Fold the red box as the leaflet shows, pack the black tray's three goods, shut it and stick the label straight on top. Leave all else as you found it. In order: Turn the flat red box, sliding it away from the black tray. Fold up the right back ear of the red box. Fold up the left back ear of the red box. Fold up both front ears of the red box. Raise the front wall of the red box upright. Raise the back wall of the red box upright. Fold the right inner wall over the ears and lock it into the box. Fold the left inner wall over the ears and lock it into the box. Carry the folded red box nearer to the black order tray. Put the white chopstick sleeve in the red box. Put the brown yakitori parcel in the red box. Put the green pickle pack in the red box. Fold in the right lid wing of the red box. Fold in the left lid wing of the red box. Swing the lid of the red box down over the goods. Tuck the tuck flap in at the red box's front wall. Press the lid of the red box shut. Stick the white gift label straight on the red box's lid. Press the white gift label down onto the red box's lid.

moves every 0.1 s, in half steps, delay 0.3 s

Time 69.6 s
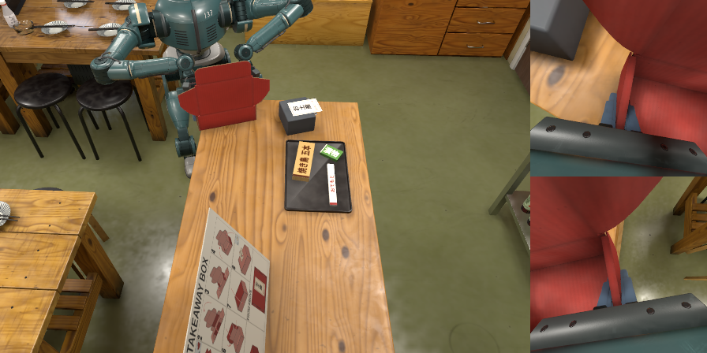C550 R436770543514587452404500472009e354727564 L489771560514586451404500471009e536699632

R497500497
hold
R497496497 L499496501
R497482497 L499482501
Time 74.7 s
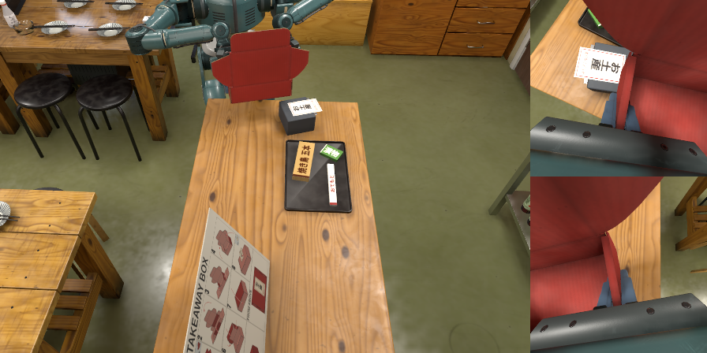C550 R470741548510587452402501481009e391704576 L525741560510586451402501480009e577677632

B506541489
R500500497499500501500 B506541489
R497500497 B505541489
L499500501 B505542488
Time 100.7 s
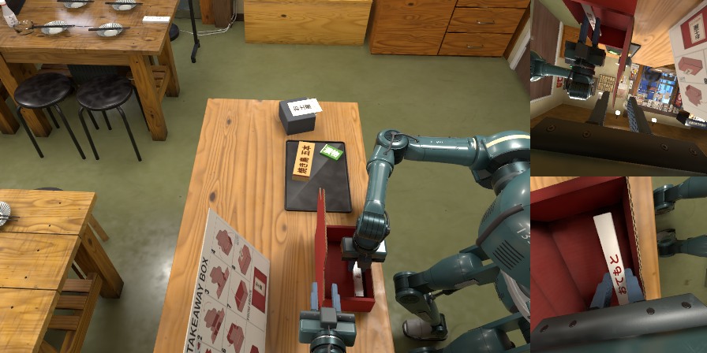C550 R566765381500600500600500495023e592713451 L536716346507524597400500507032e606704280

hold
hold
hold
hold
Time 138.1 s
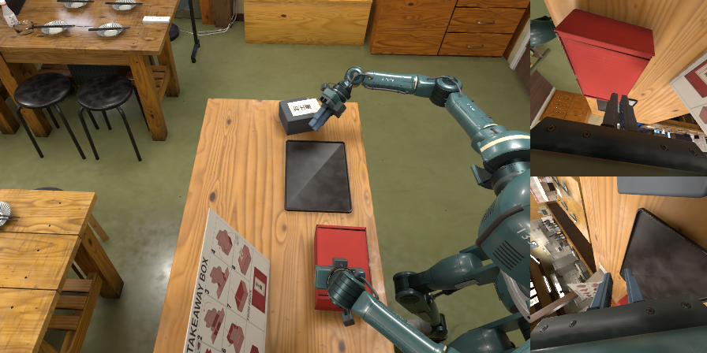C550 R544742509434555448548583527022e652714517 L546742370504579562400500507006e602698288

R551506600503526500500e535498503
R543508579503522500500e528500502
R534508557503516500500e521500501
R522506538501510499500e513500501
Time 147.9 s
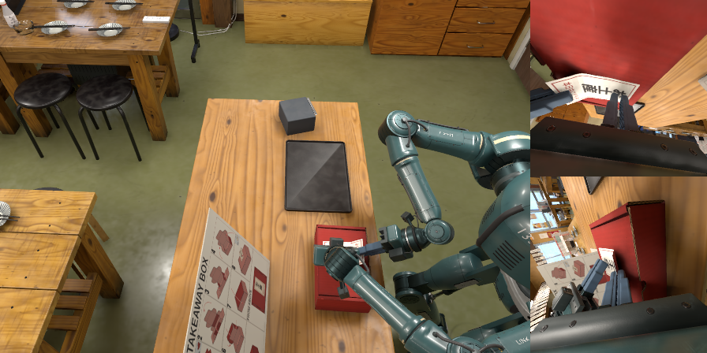C550 R566751388418557506557582496000e593698454 L548754391504578562400500507006e595703301

L547510494e513488471
R500500500 L527526498e507500484
L508524500e500508497
R500500500500500500509 L504516498e499504501
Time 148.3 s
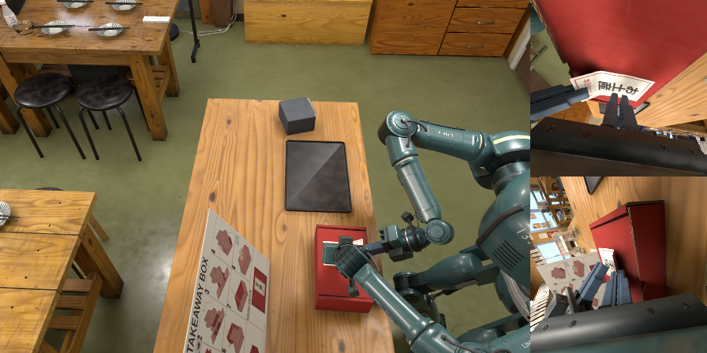C550 R566751388418557506557582496000e593698454 L555752390504579562400500507006e596701298

L503514500e500504500
hold
hold
R500500500500500500503
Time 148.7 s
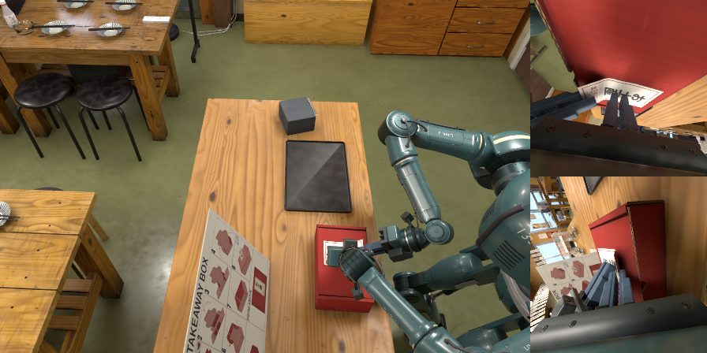C550 R566751388418558506557582496008e593699454 L556754390504578562400499507006e597701295

R506494500
R517486499 L503508500
R530478498e505468486 L503496500
R538474503500500500508e509454484 L506482500
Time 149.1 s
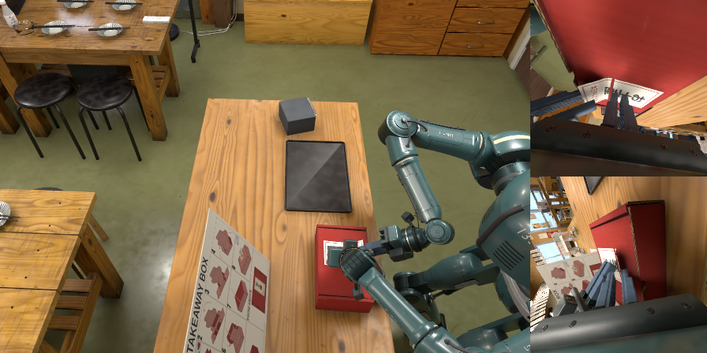C550 R566751388418557506557582496012e593698454 L556754390503578562400499507006e597701295

R535468527e515458514 L531474499
R524464553500500500505 L555480497
R502468562 L548500496
R485474554500500500505 L524516498
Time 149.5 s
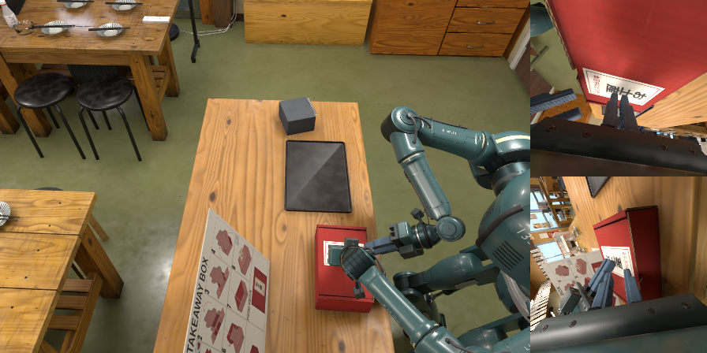C550 R573746388418557506557582496020e594693452 L557752390504579562400500507006e597700295

R476478549 L508524500
R479478546 L507524498
R487484532 L506516500
L501508499
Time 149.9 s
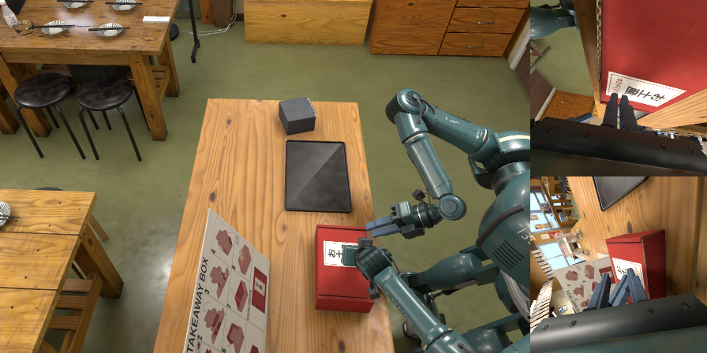C550 R573740400418557505557582496030e599688465 L566753390504579561400500507006e600697291

L500510500
hold
hold
hold
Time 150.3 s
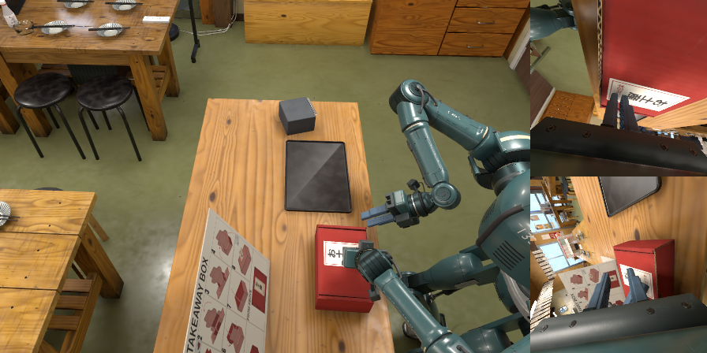C550 R571737405418557505557582496030e603687473 L566755389504578562400499507006e600699291

hold
R497502500
hold
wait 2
R487490529500500500507 L500462486499500499505
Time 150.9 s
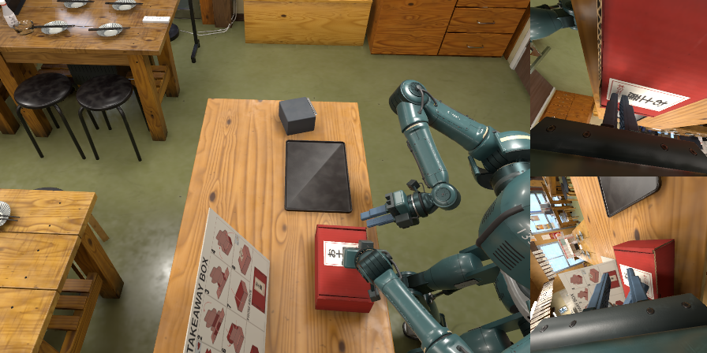C550 R570737405418557506557582496030e603687473 L566755389504578562400499507006e600699291

R475478559500500500514 L498416470499500499524
R470470576 L494392448e534458461
R471470574500500500509 L495406424500502500532e541464453
R468472572 L492414410e545476449
R470474567 L493422414
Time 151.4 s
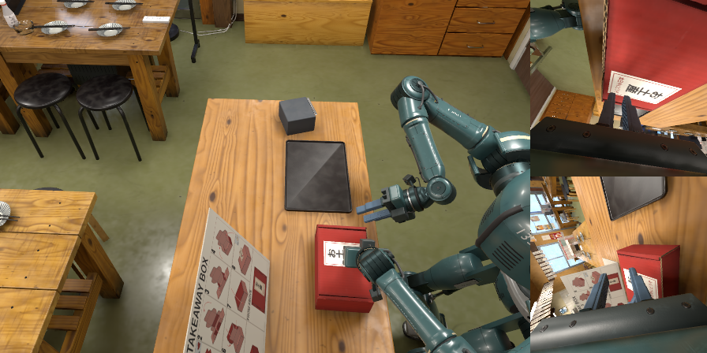C550 R568735411418557506557582496041e606687480 L566747386504579562400500507018e602696288

R482484546 L497450445499500499500
hold
R499500501
hold
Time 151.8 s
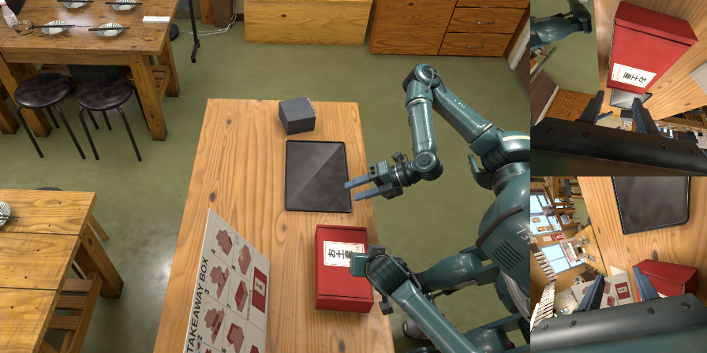C550 R561729426418557506557582496050e619689496 L565728370504578562400500507050e611690278

hold
hold
hold
hold
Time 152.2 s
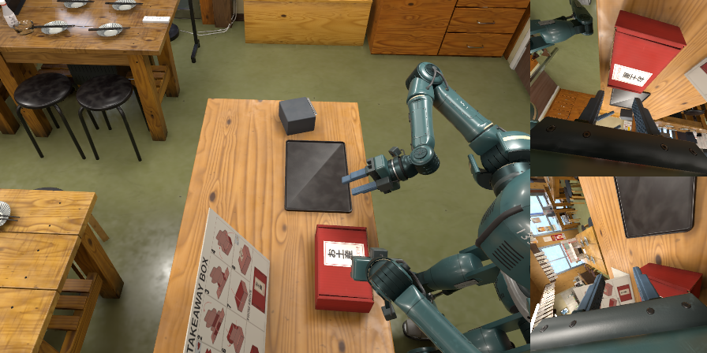C550 R561728428418557506557582496050e621690498 L565726367505579561400500507050e612690277

hold
hold
hold
hold
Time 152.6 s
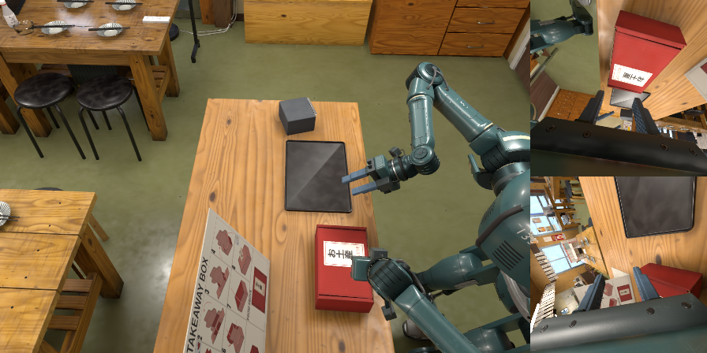C550 R561728428418557506557582496050e621690498 L565726367505579561400500507050e612690278

hold
hold
hold
hold
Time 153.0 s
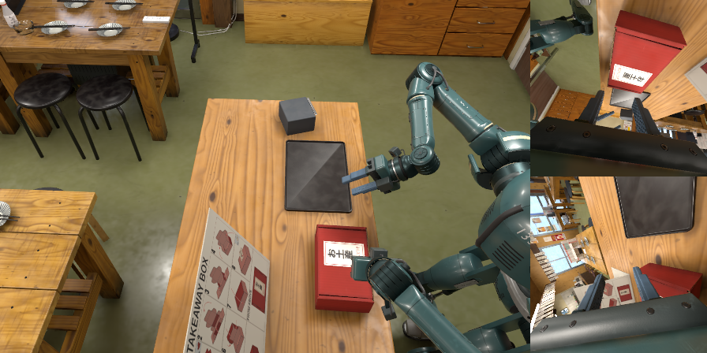C550 R561728428418557506557582496050e621690498 L565726367505579561400500507050e612690278

done
